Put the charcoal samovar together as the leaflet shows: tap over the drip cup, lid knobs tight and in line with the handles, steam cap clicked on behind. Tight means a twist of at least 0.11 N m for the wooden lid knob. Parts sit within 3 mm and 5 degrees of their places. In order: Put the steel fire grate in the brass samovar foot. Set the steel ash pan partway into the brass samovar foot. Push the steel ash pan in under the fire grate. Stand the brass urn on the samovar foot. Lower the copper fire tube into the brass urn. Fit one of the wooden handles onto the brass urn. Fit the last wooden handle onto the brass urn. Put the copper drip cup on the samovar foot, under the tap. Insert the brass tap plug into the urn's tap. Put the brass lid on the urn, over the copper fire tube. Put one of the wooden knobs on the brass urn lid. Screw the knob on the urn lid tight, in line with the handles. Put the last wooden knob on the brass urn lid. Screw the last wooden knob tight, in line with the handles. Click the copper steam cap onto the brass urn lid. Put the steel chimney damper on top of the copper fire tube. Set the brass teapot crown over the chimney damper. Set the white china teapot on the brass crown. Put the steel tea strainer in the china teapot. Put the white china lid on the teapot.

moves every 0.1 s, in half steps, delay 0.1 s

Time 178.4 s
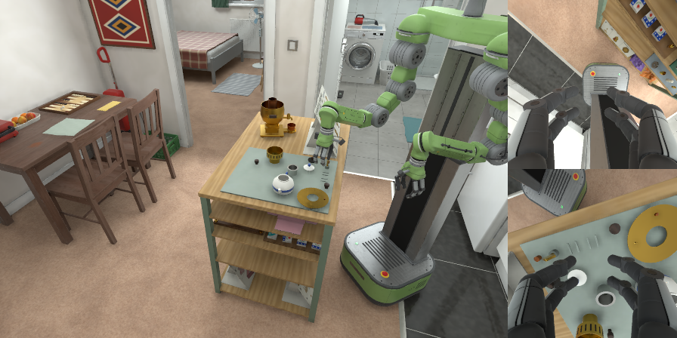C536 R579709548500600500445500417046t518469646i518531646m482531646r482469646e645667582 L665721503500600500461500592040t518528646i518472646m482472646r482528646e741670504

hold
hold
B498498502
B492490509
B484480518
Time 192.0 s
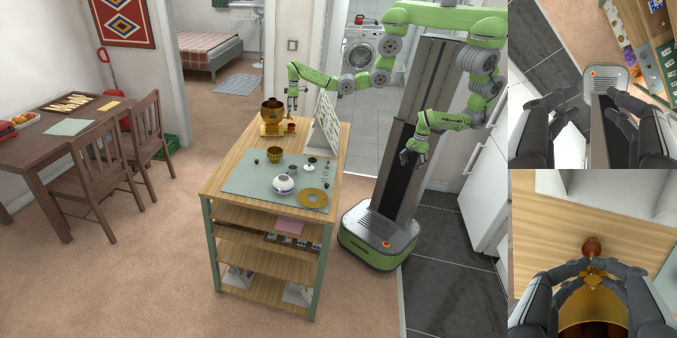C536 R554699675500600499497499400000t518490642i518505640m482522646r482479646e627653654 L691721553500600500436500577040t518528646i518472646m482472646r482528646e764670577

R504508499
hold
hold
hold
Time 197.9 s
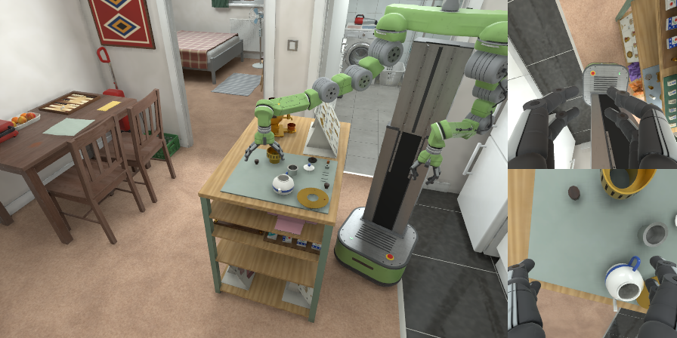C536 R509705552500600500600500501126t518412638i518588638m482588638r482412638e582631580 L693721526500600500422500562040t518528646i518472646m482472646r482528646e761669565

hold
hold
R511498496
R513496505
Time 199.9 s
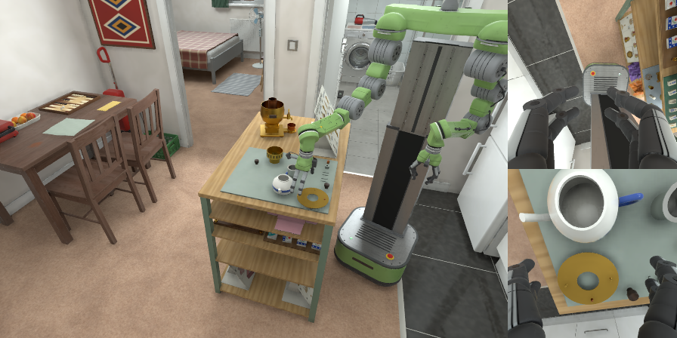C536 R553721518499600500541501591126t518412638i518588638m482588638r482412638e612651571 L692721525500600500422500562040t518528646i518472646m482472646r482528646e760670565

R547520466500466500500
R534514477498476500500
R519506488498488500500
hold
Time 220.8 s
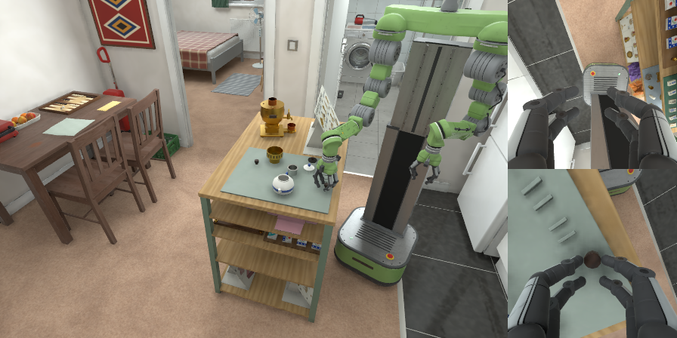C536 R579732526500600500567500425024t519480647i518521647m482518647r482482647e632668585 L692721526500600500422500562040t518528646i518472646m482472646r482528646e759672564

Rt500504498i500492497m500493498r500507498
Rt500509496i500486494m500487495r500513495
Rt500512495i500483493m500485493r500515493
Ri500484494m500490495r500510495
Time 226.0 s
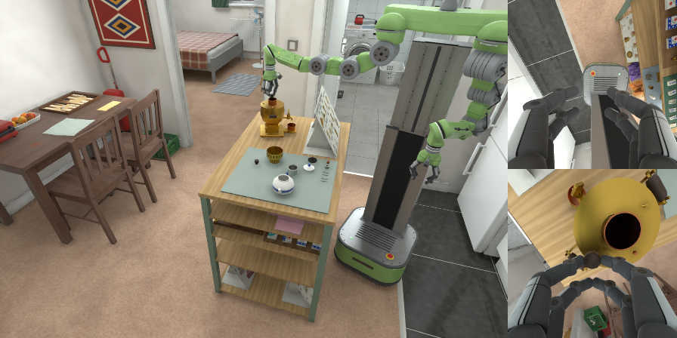C536 R520681692500600500432500427020t519483646i518518646m482506643r482494643e588625650 L692721526500600500422500562040t518528646i518472646m482472646r482528646e759673565

R510504494
hold
R509500498
hold
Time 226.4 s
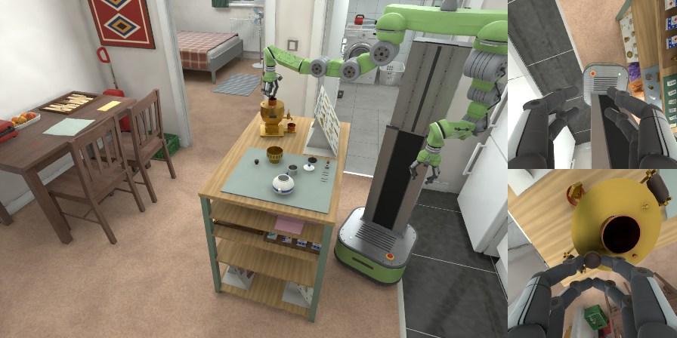C536 R520682692499600501432501427020t519483646i518518646m482506643r482494643e588626649 L692721526500600500422500562040t518528646i518472646m482472646r482528646e759673565

hold
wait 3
R511498496
hold
R511498496
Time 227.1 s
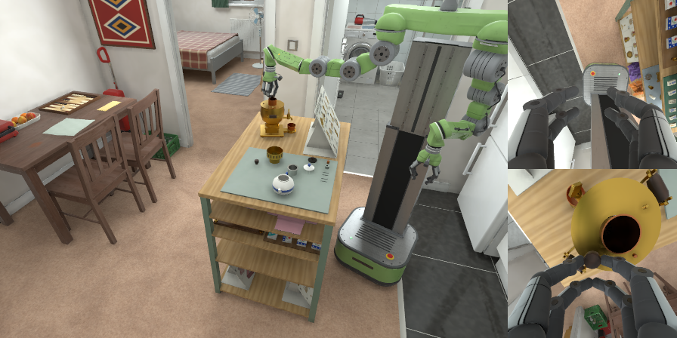C536 R521682692499600501432500427020t519483646i518518646m482506643r482494643e588626649 L692721526500600500422500562040t518528646i518472646m482472646r482528646e759673565

hold
hold
R508498500
R508498502
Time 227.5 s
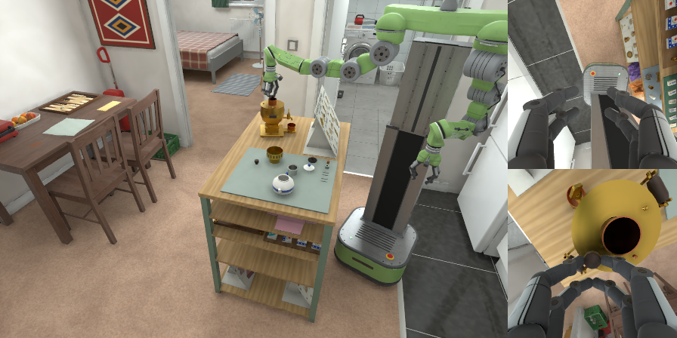C536 R521682692499600501432501427020t519483646i518518646m482506643r482494643e588626649 L692721526500600500422500562040t518528646i518472646m482472646r482528646e759673565

R508502500
R509506498
R509510498
R509510498
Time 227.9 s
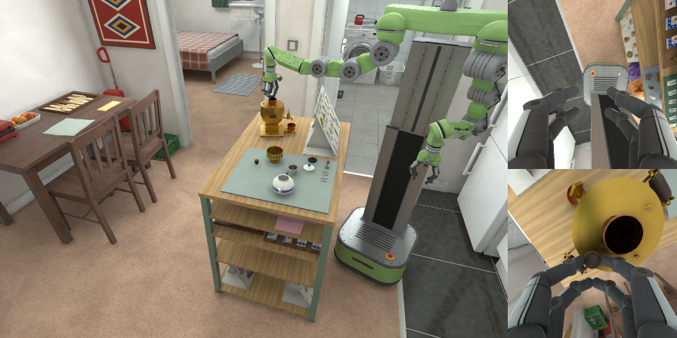C536 R521683692500600501432501427020t519483646i518518646m482506643r482494643e588627649 L692721526500600500422500562040t518528646i518472646m482472646r482528646e759673565

hold
hold
hold
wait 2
R512500501500528500500
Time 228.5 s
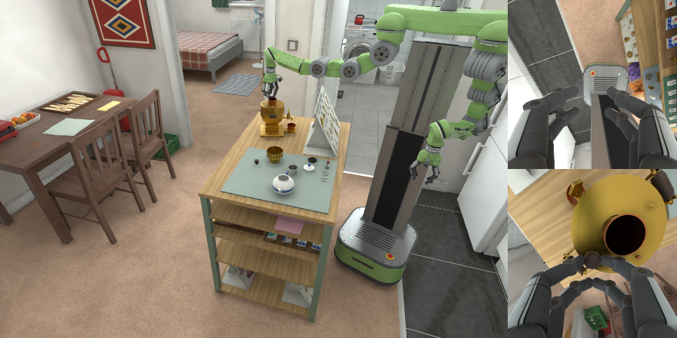C536 R521684692500600501432501427020t519483646i518519646m482506643r482494643e588627650 L692721526500600500422500562040t518528646i518472646m482472646r482528646e759673565

R516500504500558500500
R519500505500586500500
R524500504500602500500
R524500502500610500500
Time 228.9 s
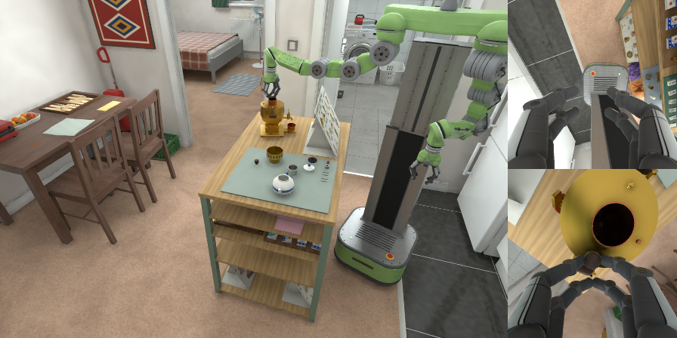C536 R522684693500600501407501463020t519483646i518518646m482506643r482494643e588628650 L692721526500600500422500562040t518528646i518472646m482472646r482528646e759673565

R525502500500610500500
R524500495500610500500
R524500493500608500500
R520502493500596500500
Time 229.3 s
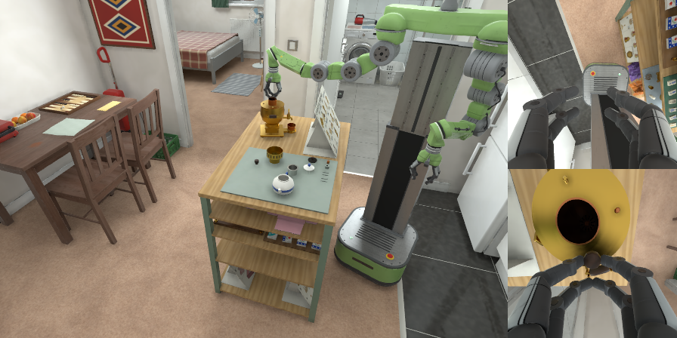C536 R526684693501600501408501540020t519483646i518518646m482506643r482494643e590633650 L692721526500600500422500562040t518528646i518472646m482472646r482528646e759673565

R516500492500576500500t500509497i500487495m500495498r500505498
R512500495500548500500t500503499i500496498m500498499r500502499
R509500498500518500500t500499500i500501500m500501500r500499500
R504500501500478500500t500499500i500501500m500501500r500499500
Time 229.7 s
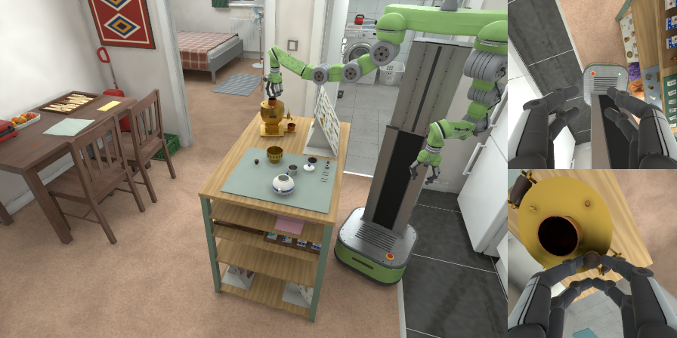C536 R528684692501600500436501577021t518481646i518519646m482506643r482493643e592636649 L692721526500600500422500562040t518528646i518472646m482472646r482528646e759673565

R501500504500444500500t500499500i500502500m500502500r500498500
R495498505500416500500t500498500i500502500m500502500r500498500
R493496504500400502500t500498500i500503500m500503500r500497500
R492494500500392502500i500502500r500498500
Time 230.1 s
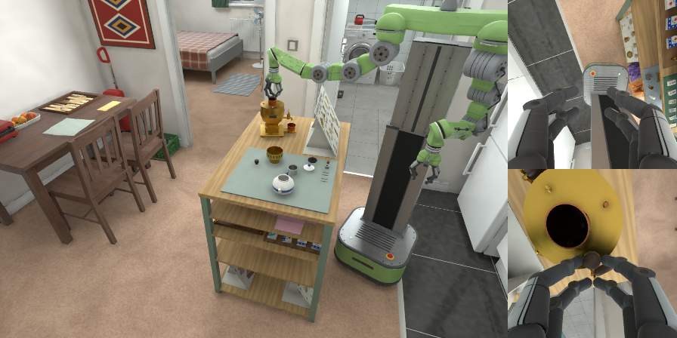C536 R526684693501600500410501543026t518479647i518521646m482509643r482491643e591634650 L692721526500600500422500562040t518528646i518472646m482472646r482528646e759673565

R492496498500392502500i500499500m500503501r500497501
R491496496500390502500t500501500i500499500m500508502r500492502
R494498492500392502500m500509503r500491503
R496496491500406502500m500508502r500492502
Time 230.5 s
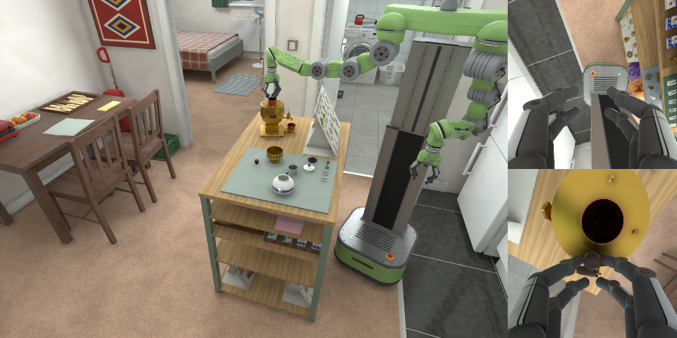C536 R522684693500600500409500458027t518479647i518521646m482516645r482484645e588629651 L692721526500600500422500562040t518528646i518472646m482472646r482528646e759673565

R500498490500424500500t500503500i500498500m500501502r500499502
R501496494500452500500t500505500i500496500m500497501r500503501
R505496495500482500500i500496500
R511496498500522500500t500501500i500498500m500499500r500501500
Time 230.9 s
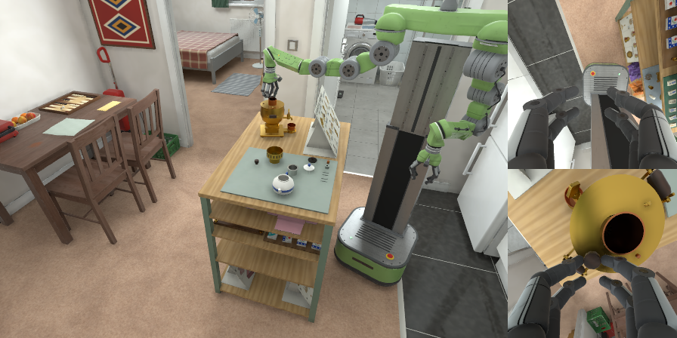C536 R521684692500600499430500428023t518481647i518520647m482517647r482483647e587627650 L692721526500600500422500562040t518528646i518472646m482472646r482528646e759673565

R516498502500556500500t500505498i500493498m500494498r500506498
R522498503500584500500t500510496i500487495m500489495r500511495
R524498504500602500500t500513495i500483494m500485494r500515494
R526498502500610500500i500484494
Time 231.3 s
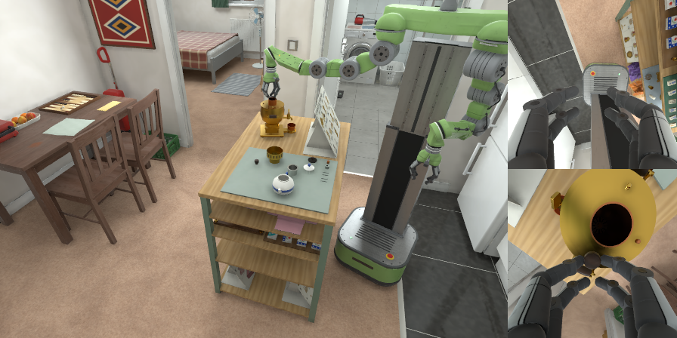C536 R522684693500600500407500464021t518482647i518518646m482509644r482491644e588628651 L692721526500600500422500562040t518528646i518472646m482472646r482528646e759673565

R525498498500610500500t500513495i500483493
R524498493500610500500i500484494
R523498491500606500500t500512496i500485495m500495498r500505498
R521498491500594500500t500511496m500496498r500504498
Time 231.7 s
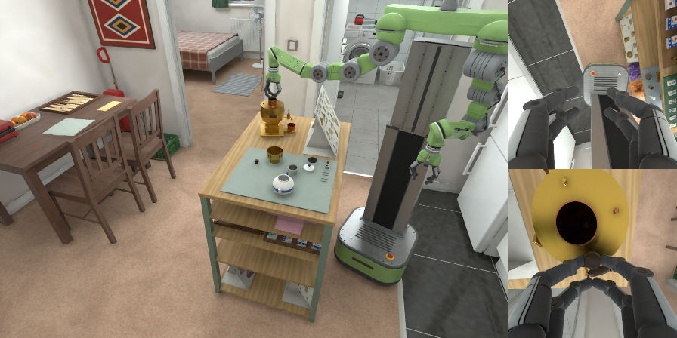C536 R526684693499600500409500541020t518483647i518518646m482506643r482494643e591634650 L692721526500600500422500562040t518528646i518472646m482472646r482528646e759673565

R516498492500576500500t500508497i500489496m500497499r500503499
R512498495500548500500t500503499i500496499m500499500r500501500
R509498496500518500500t500499500i500501500m500501500r500499500
R506498501500478500500t500499500m500501500r500499500
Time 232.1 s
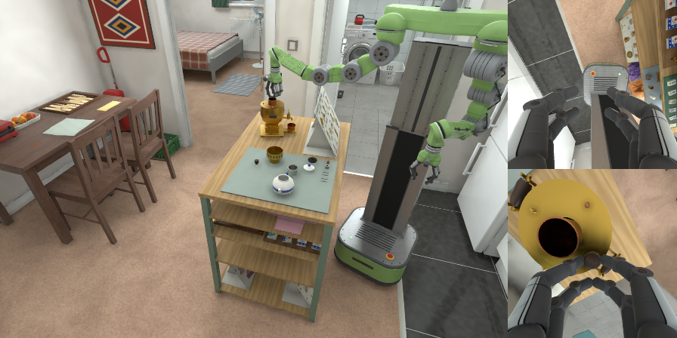C536 R527684692499600500437499577022t518481647i518519647m482507643r482493643e592638649 L692721526500600500422500562040t518528646i518472646m482472646r482528646e759673565

R501500504500444500500t500498500i500502500m500502500r500498500
R497498505500416500500t500498500i500502500m500502500r500498500
R495498505500400500500t500497500i500503500m500503500r500497500
R491496502500392500500t500499500i500502500m500505501r500495501e478454505 Le491508486
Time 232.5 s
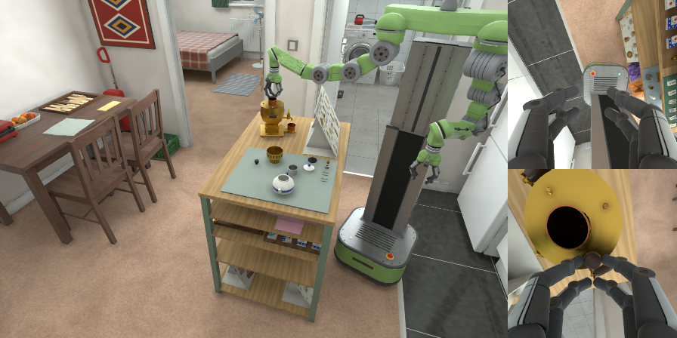C536 R525684693500600500406500534027t518479647i518522647m482509643r482491643e591634650 L692721526500600500422500562040t518528646i518472646m482472646r482528646e759673565

R492498498500390500500i500499500m500508502r500491502
R493496496500390500500m500509503r500491503
R493498494500392500500i500499500m500507502r500493502
R496498493500404502500m500505501r500496501
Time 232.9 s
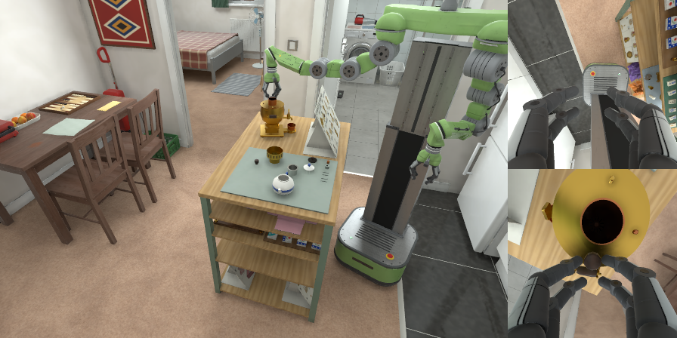C536 R522684693501600499406500467027t518478647i518521647m482517646r482482646e589629651 L692721526500600500422500562040t518528646i518472646m482472646r482528646e759673565

R500498492501424502500t500504500i500497500m500498501r500501501
R504496493501454502500t500506500i500495500r500504501
R508498494500478500500i500495500m500496500r500504500
Rt500503498i500495498m500496498r500504498
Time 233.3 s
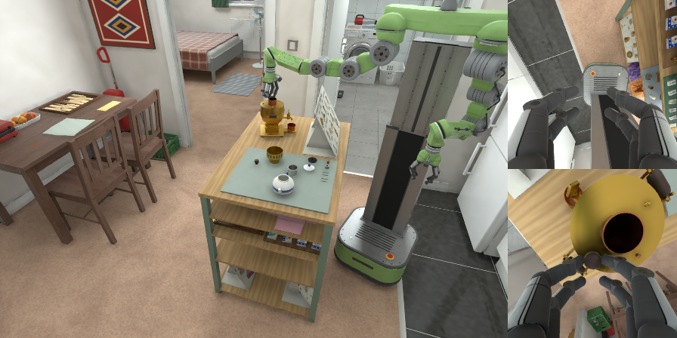C536 R521684692500600500430500429023t518482647i518520647m482517647r482483647e588626650 L692721526500600500422500562040t518528646i518472646m482472646r482528646e759673565

Rt500507496i500488495m500491496r500508496
Rt500510496i500485494m500489495r500511495
Rt500509497i500487495m500492497r500508497
Rt500505498i500492497m500501500r500499500
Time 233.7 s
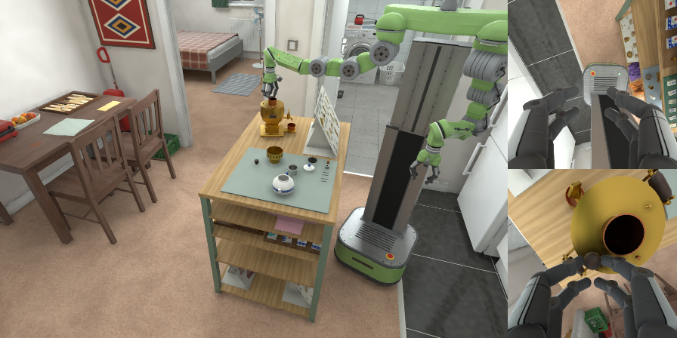C536 R521684692500600499431500427021t518482646i518519646m482507642r482493642e588626650 L692721526500600500422500562040t518528646i518472646m482472646r482528646e759673565

Rt500504499i500494498m500505502r500495502
R509496498500504500500
R512498501500528500500
R516498504500556500500
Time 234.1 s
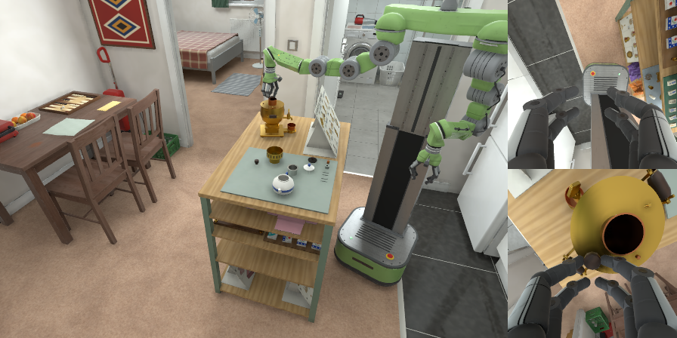C536 R521684692500600500426500433022t518482647i518519646m482512644r482488644e588626650 L692721526500600500422500562040t518528646i518472646m482472646r482528646e759673565

R521498505500584500500
R524498504500600500500t500506497i500491497m500498499r500502499
R526498502500608500500t501507497i500490497m500497499r500503499
R525498498500610500500t501508497i500488496m500495498r500505498
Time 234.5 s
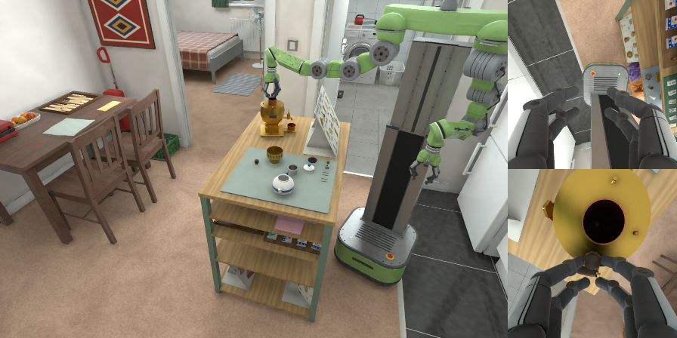C536 R523684693500600500401500483021t518482646i518519646m482511644r482489644e589629651 L692721526500600500422500562040t518528646i518472646m482472646r482528646e759673565

R524498495500610500500t500509497i500486495m500495498r500505498
R523498491500608500500t500510496i500485494m500495498r500505498
R521498491500594500500t500511496i500485494m500496498r500504498
R516498492500576500500t500508497i500488496m500497499r500503499
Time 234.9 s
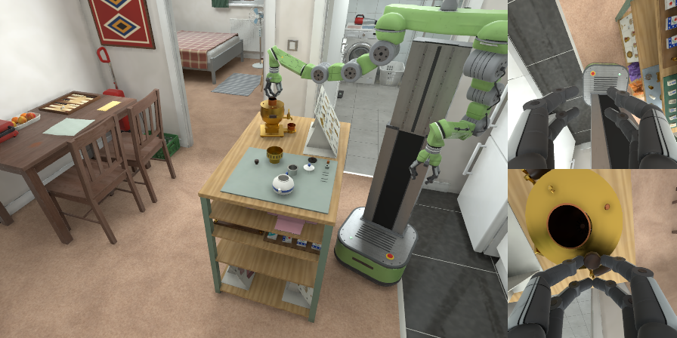C536 R526684693500600500417500556020t518482646i518518646m482507642r482493642e591635650 L692721526500600500422500562040t518528646i518472646m482472646r482528646e759673565

R512498493498548500500t500503499i500496499m500499500r500501500
R509498496498518500500t500499500i500501500m500501500r500499500
R506498501500478500500t500499500i500501500m500502500r500498500
R501498504500444500500t500498500i500502500m500503500r500497500
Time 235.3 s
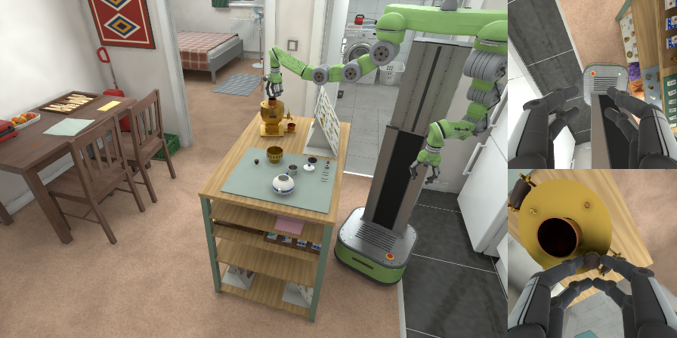C536 R527684692500600499435500576023t518481646i518520646m482507642r482492642e592637649 L692721526500600500422500562040t518528646i518472646m482472646r482528646e759673565

R497498503500416500500t500498500i500502500
R495498505500398500500
R491496502502390500500i500501500m500505502r500495502
R492496498500390502500i500499500m500508503r500493503
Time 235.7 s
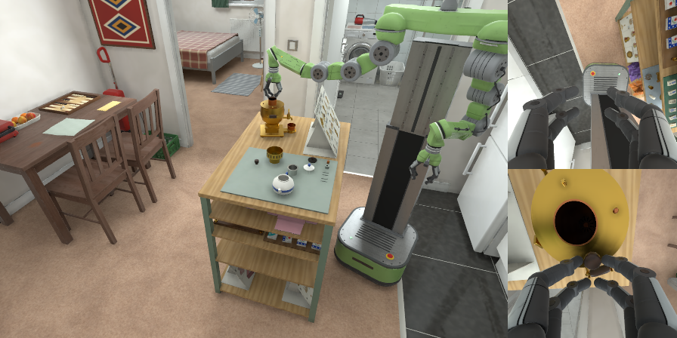C536 R525684693500600500403500525027t518479646i518522646m482510643r482490643e591633650 L692721526500600500422500562040t518528646i518472646m482472646r482528646e759673565

R491496496500390502500i500499500m500508503r500492503
R494498492500392500500m500507502r500493502
R496498491502406500500i500501500
R500498492500424500500t500502500i500498500m500499501r500501501e484472498
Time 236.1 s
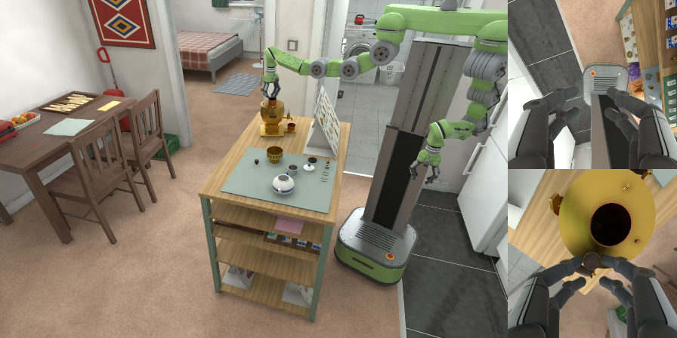C536 R522684693500600500413500450026t518479646i518521646m482519646r482481646e588628651 L692721526500600500422500562040t518528646i518472646m482472646r482528646e759673565

R502498492500452502500t500505500i500496500m500497501r500503501e486474499 Le491506486
R505498495500484502500m500496500r500504500
R513500499500522500500t500501500i500499500m500499500r500501500
R516498502500556500500t500505498i500493497m500494497r500506497
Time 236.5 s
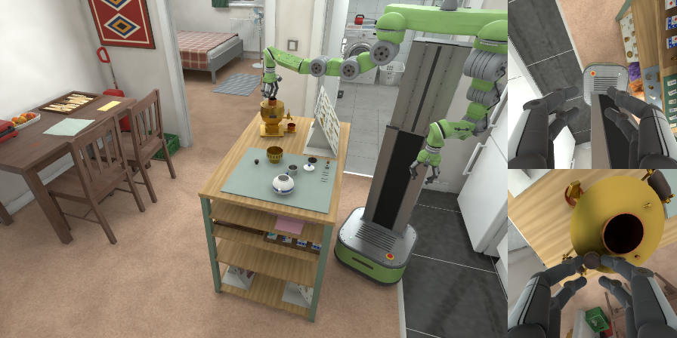C536 R521684692500600500429500429023t518481647i518519647m482517647r482483647e588626650 L692721526500600500422500562040t518528646i518472646m482472646r482528646e759673565

R520498503500584500500t500509496i500487495m500488495r500512495
R524500504500602500500t500511495i500484494m500486494r500514494
R524498502500608500500
R525498498500608500500t500511496i500484494m500494498r500506498
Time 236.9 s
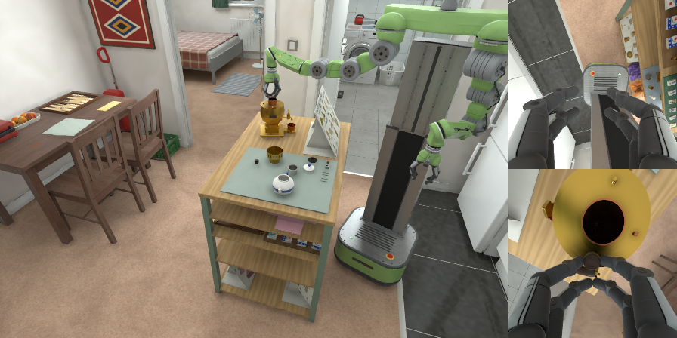C536 R523684693500600500401500483020t518482646i518518646m482506642r482494642e589629650 L692721526500600500422500562040t518528646i518472646m482472646r482528646e759673565

R526498496500610500500
R524498493500608500500
R521498491500596500500
R517498490498576500500t500509497i500488496m500496498r500504498
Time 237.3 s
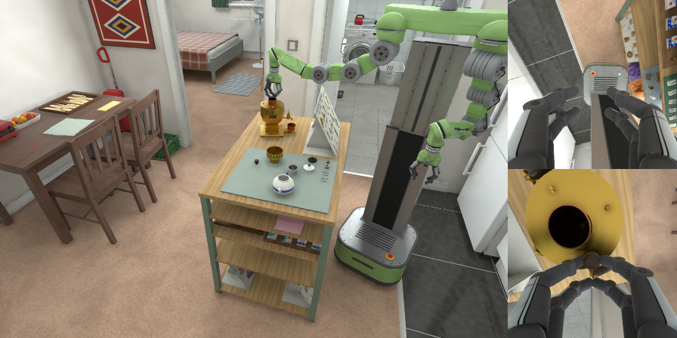C536 R526684693499600500417499556020t518482646i518518646m482506642r482494643e591635650 L692721526500600500422500562040t518528646i518472646m482472646r482528646e759673565

R512498493498548500500t500503499i500496499m500499499r500501499
R509498498500518500500t500499500i500501500m500501500r500499500
R504498501500478500500t500499500i500501500m500501500r500499500
R501498504500444500500t500499500i500502500m500502500r500498500
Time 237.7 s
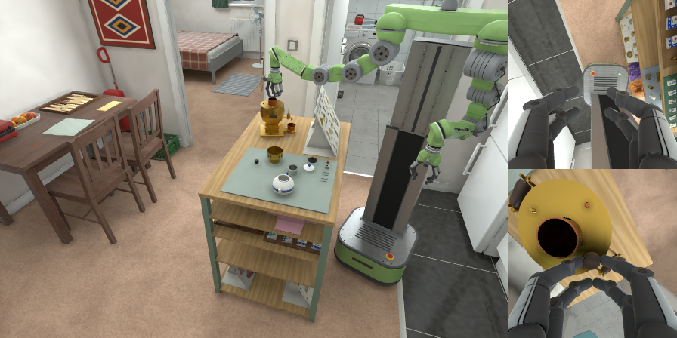C536 R527684692499600500435500576023t518480646i518519646m482507643r482493643e592637649 L692721526500600500422500562040t518528646i518472646m482472646r482528646e759673565

R497498505500416500500t500498500i500502500m500502500r500498500
R495498505500398500500
R491496502502392500500i500501500m500503501r500497501
R492498498502390500500t500501500m500508502r500492502
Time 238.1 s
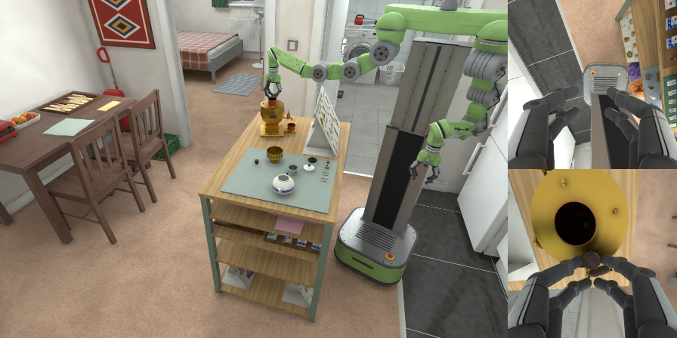C536 R525684693500600500401500515027t518478646i518521646m482510643r482490643e590632650 L692721526500600500422500562040t518528646i518472646m482472646r482528646e759673565

R493498496500390500500m500510503r500490503
R493498494500392500500t501500500
R496496491500406502500m500505502r500495502
R500498490500424502500t500502500i500498500m500500501r500500501
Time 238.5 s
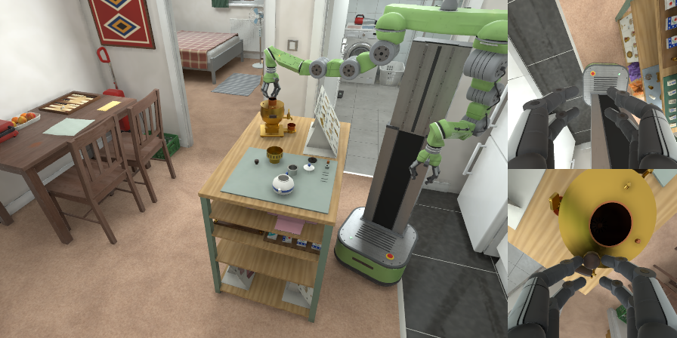C536 R522684693500600500413500451026t518479646i518521646m482519646r482481646e588628651 L692721526500600500422500562040t518528646i518472646m482472646r482528646e759673565

R504498493500452500500t500504501i500496501m500497501r500503501
R507498496500482500500t500504500m500496500r500504500
R511498498500522500500t500501500i500499500m500499500r500501500
R516498502500556500500t500505498i500493497m500494498r500506498
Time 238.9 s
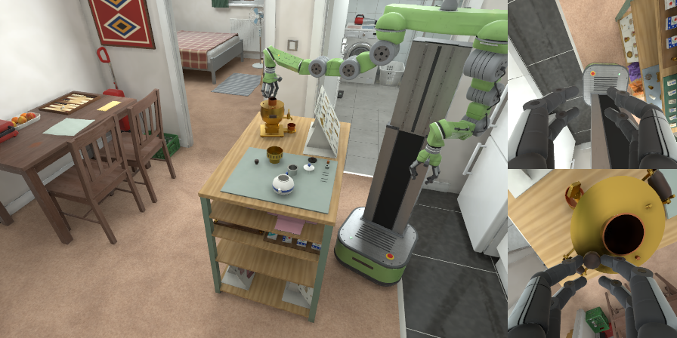C536 R521684692500600500426500432023t518481647i518519647m482517647r482483647e588627650 L692721526500600500422500562040t518528646i518472646m482472646r482528646e759673565

R519498505500584500500t500509496i500487494m500489495r500511495
R524498504500602500500t500512495i500484494m500486494r500514494
R524498502500608500500
R525498498500610500500t500513495i500484494m500494498r500506498
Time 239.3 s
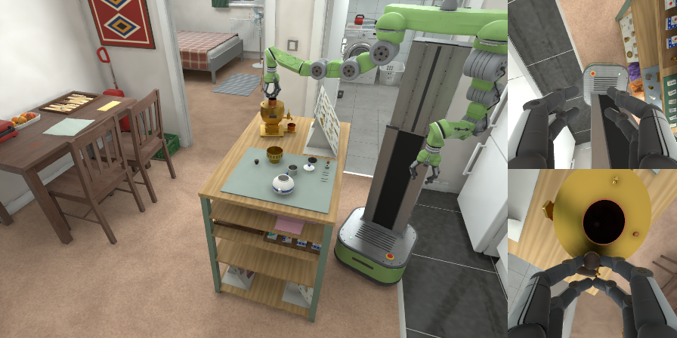C536 R523684693500600500401500483020t518482646i518518646m482507642r482494642e589629651 L692721526500600500422500562040t518528646i518472646m482472646r482528646e759673565

R524498495500610500500
R523498491500608500500
R521498491500594500500
R517498490500576500500t500509497i500488496m500496499r500504499
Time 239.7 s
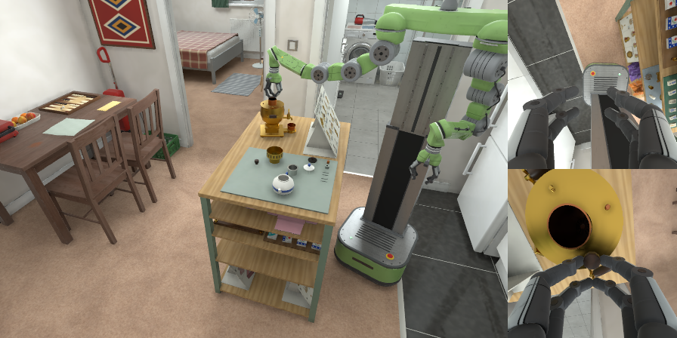C536 R526684693500600500417500556020t518482646i518518646m482506642r482494642e591635650 L692721526500600500422500562040t518528646i518472646m482472646r482528646e759673565

R512498493500548500500t500503499i500496499m500499500r500501500
R509498496500518500500t500499500i500501500m500501500r500499500
R504498501500478500500t500499500i500501500
R501498504500444500500t500498500i500501500m500502500r500498500
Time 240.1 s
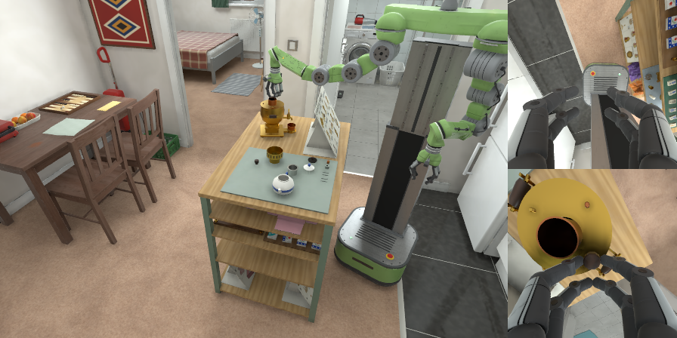C536 R527684692499600500435500576023t518480647i518519646m482507643r482493643e592638649 L692721526500600500422500562040t518528646i518472646m482472646r482528646e759673565

R497498505500416500500t500498500i500502500m500503500r500497500
R495498505500400500500m500502500r500498500
R493496502500392500500m500502500r500498500
R492496498500390500500t500501500m500508502r500492502
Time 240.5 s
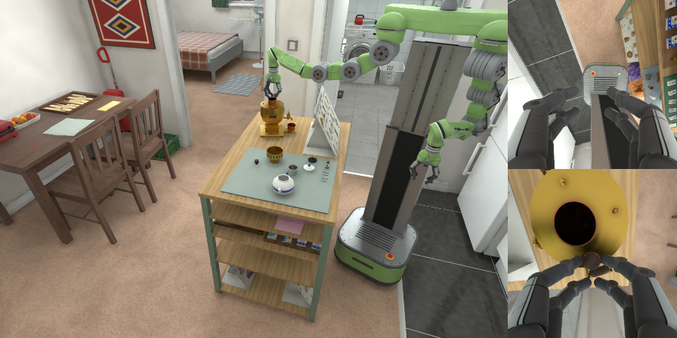C536 R525684693500600500403500525027t518478647i518521646m482510643r482490643e591634650 L692721526500600500422500562040t518528646i518472646m482472646r482528646e759673565

R491496496500390500500t500501500m500509503r500491503e479456501 Le491508486
R494498492500392500500m500508503r500491503e479460501
R496498491500404502500m500505502e484466498 Le491508486
R500498492500424502500t500503500i500498500m500499501r500501501
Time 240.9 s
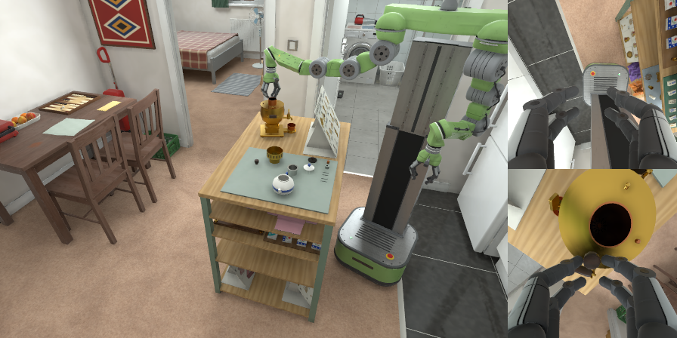C536 R522684693500600500413500450026t518479647i518521646m482519646r482481646e588628650 L692721526500600500422500562040t518528646i518472646m482472646r482528646e759673565

R504498493500454500500t500505500i500495500m500496500r500504500
R507498496502478500500m500496500r500504500
Rt500501500i500499500m500499500r500501500
Rt500505498i500493498m500494498r500506498
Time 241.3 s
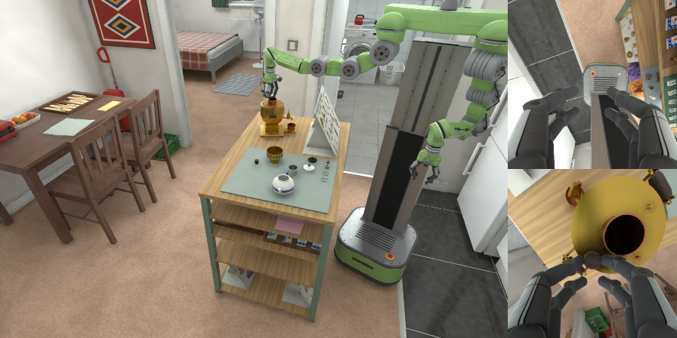C536 R521684692500600500432500427022t518481647i518520647m482516646r482484646e588626650 L692721526500600500422500562040t518528646i518472646m482472646r482528646e759673565

Rt500510496i500486495m500488495r500512495
Rt500512495i500483493m500486494r500514494
hold
Rt500513496i500483494m500493498r500507498
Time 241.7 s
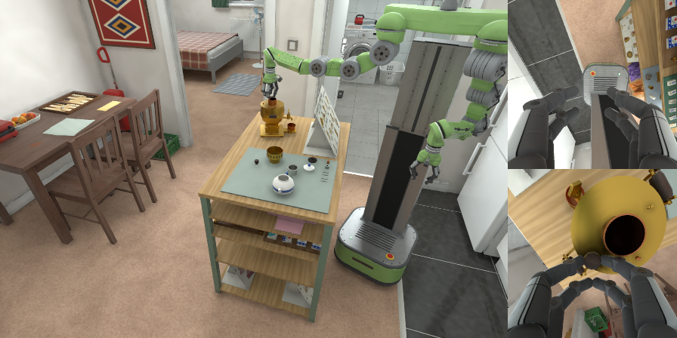C536 R521684692500600500431500427020t518483646i518518646m482506642r482494642e588626650 L692721526500600500422500562040t518528646i518472646m482472646r482528646e759673565

R509498498500504500500
R512498501500528500500
R516498504500556500500t500511496i500485495m500496498r500504498
R519498505500584500500t500508497i500488496m500499499r500501499
R522498503500600500500t500506497i500491497m500502500r500498500
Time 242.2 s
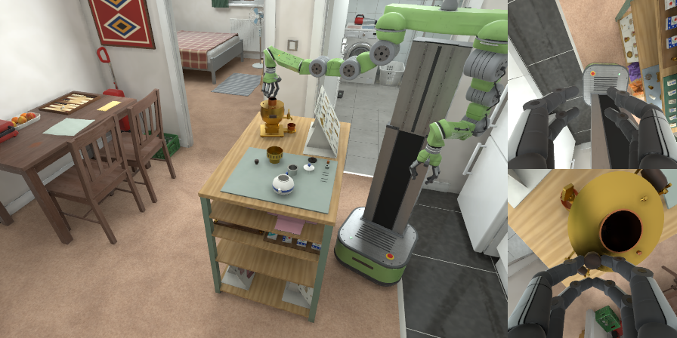C536 R521684693500600500419500442020t518483647i518519647m482506643r482494643e588627650 L692721526500600500422500562040t518528646i518472646m482472646r482528646e759673565

R524498502500608502500t500505498i500493498m500503501r500497501
R527498500500610502500
R526498496500610500500t500509497i500489496m500498499r500502499
R524498493500608500500t500511496i500486495m500494498r500506498
